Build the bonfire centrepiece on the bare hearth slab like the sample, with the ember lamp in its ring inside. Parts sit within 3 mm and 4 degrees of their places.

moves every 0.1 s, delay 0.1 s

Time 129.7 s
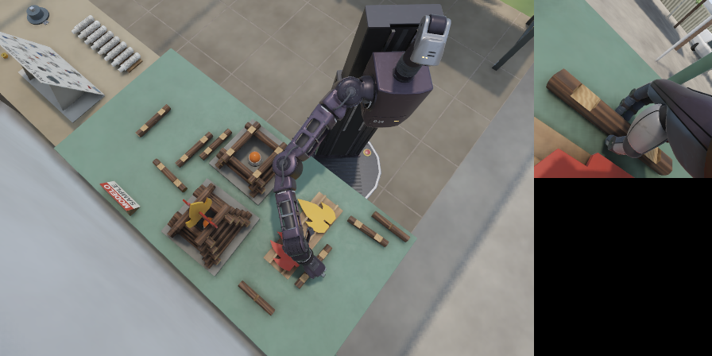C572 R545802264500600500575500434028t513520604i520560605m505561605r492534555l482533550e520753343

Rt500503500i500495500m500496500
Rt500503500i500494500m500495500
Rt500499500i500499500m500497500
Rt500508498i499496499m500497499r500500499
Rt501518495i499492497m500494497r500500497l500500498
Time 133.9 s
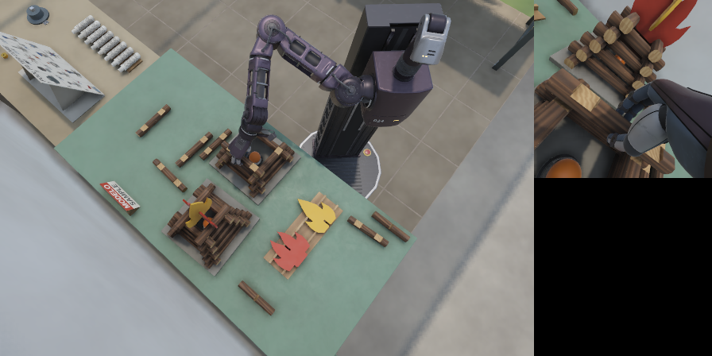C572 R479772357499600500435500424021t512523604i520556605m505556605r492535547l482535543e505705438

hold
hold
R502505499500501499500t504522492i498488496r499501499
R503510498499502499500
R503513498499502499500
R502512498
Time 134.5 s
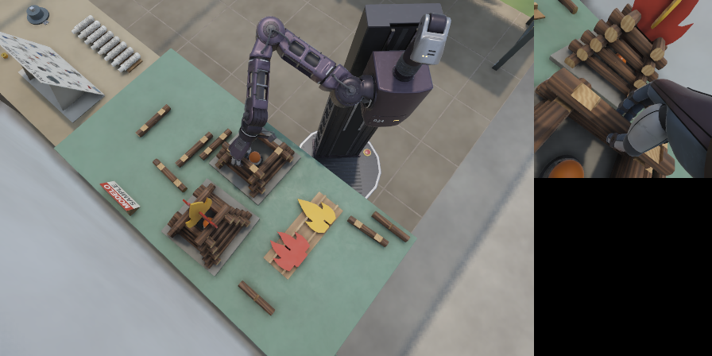C572 R480775357500600500434500425021t513523604i520556605m505556605r491536547l482536543e504706437

R501507499
hold
hold
R500498500500498498500
R499494500499497497500t502521493m500491497
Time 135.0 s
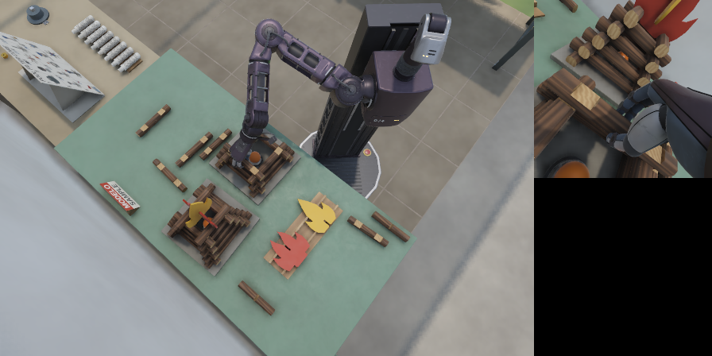C572 R480777356501600499434500425020t513523604i520556605m505556604r491536547l482536543e504707436

R499493500
hold
hold
hold
hold
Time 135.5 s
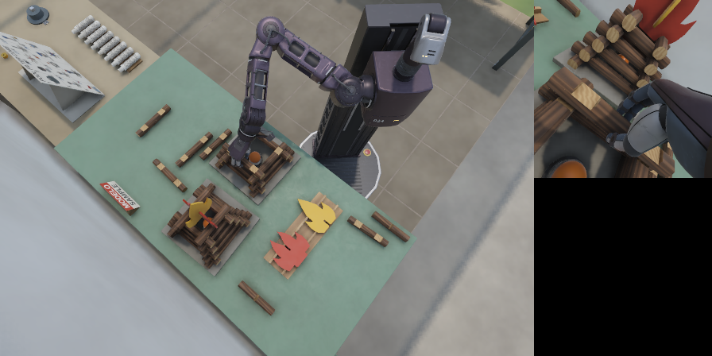C572 R479775357503600498436501423021t513523604i520556605m505556605r491536547l482536543e505705437

R502501499501499501500
R503502498502499503500
R503505498
R502507499
R501506500
hold
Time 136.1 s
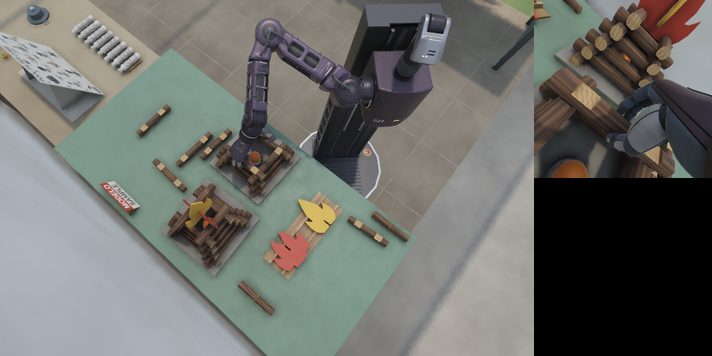C572 R480777356501600500436500423021t513523604i520556605m505556605r491536547l482536543e504706436

hold
hold
R501500500t500511497i499494498m500495498
R501498500t500501500i500500501m500499500
Rt500498500i500502500m500502500
R501499499t500496500i500504500m500504500
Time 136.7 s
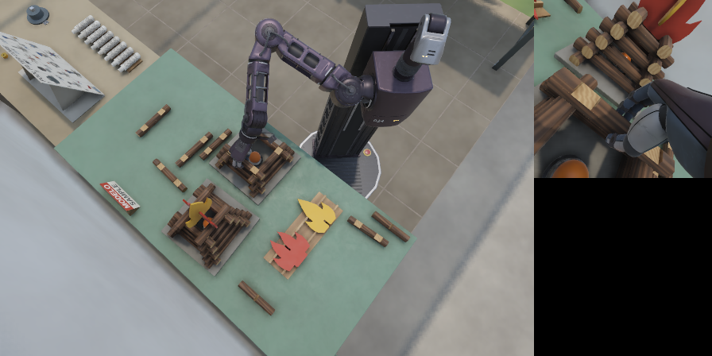C572 R480777357501600500436500423023t513521604i520557606m505557605r491536547l482536543e504706436

Rt500491500i500509499m500509500r500500501l500500501
Rr501497503l501498504
Ri500505500m500505500r500498505l500499503
Rt499498500r500499503l501498504
R501497499r500500502l500500502
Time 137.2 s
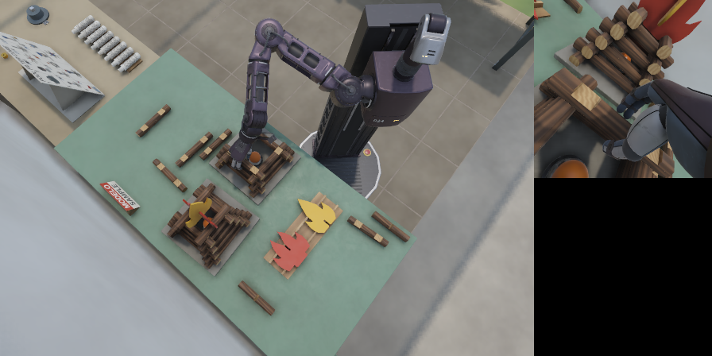C572 R480777356501600500436500423041t513513604i520566605m505566605r492534551l482534546e504706436

R501486500r500501503
R500473500500501500500l500500501
R495462502500505500500r500500503l500500501
R488460505500511500500l500500501e509486505
R476470510500521500500l500500501
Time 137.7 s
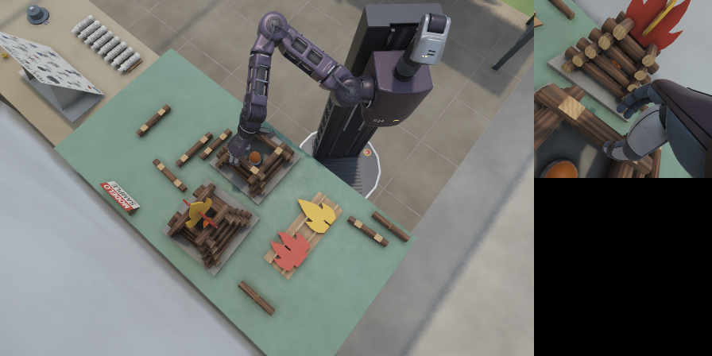C572 R477764358501600500431501427041t512512604i520566605m505566605r492534555l482534549e507700438

R466484514500530500500
R460499517501536500500r500500501
R458509517501538501500
R457515518501539501500
R457518518500539501500
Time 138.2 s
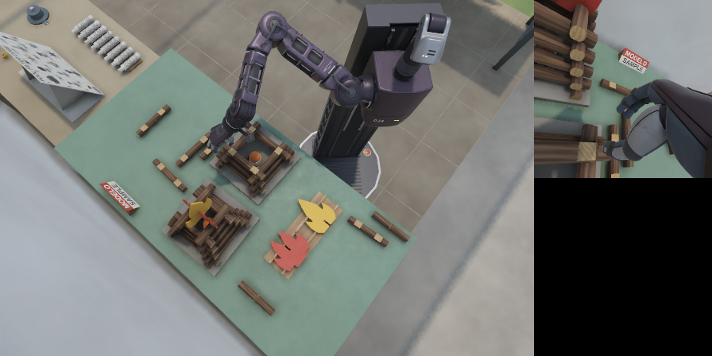C572 R460762365501600500404501471041t512512604i520566605m505566605r492534556l482534549e506699435

R457519519500539501500
R457521519501539501500
R457524518501539501500e481516464
R459530518501538501500e481520459
R462539516501535501500
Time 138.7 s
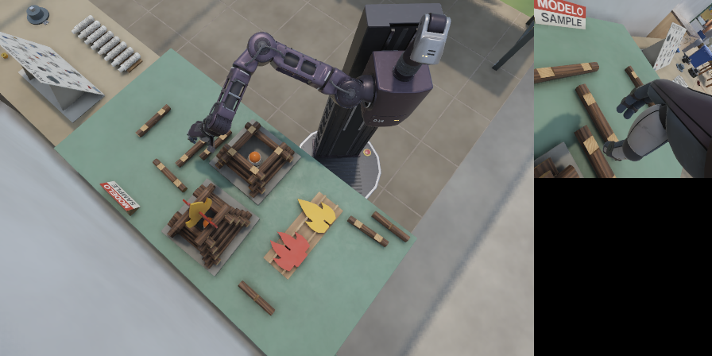C572 R436774375502600499410502543041t512512604i520566605m505566605r492534556l482534549e496706417

R469545513501528501500
R481541509501518502500
R492530505501509502500
R499516501
R501506500
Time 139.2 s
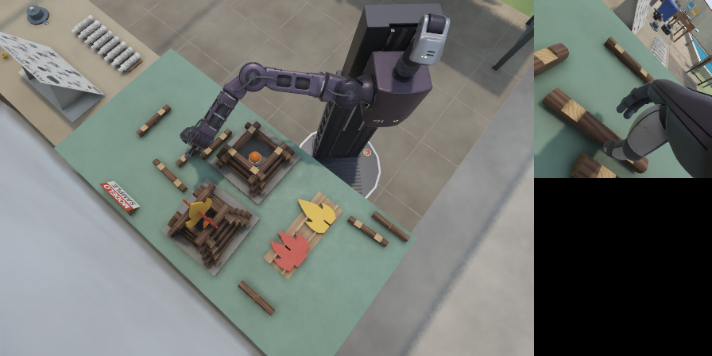C572 R427791379500600500426501567041t512512604i520566605m505566605r492534556l482534549e491718405

hold
hold
R501501500t500501500i500499500m500499500l501499501
R501510500t500504500i500498500
R500521501t501511498i500495499m500495499r500500498l501500499
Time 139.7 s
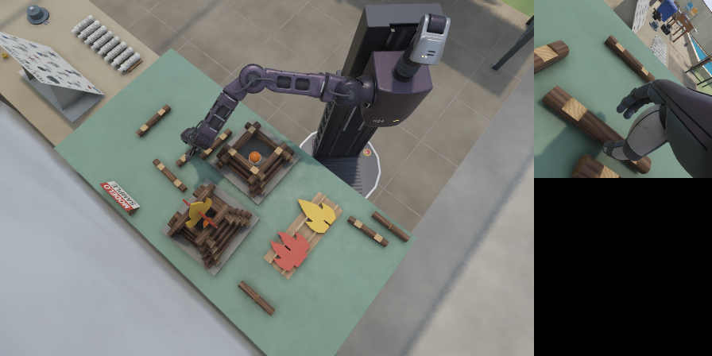C572 R427792379500600500426500567040t512513604i520566605m505565605r492534556l482533550e491718405

R500526501t500504500i500498500m500498500r500500499l501500500
R500524500t501510498i500494499m500494499r500500498l500500498
R501515500t500501501i500496501m500496501r500500501l500500501
R502507500t500502501
R502502500t499495501i500502500m500496500
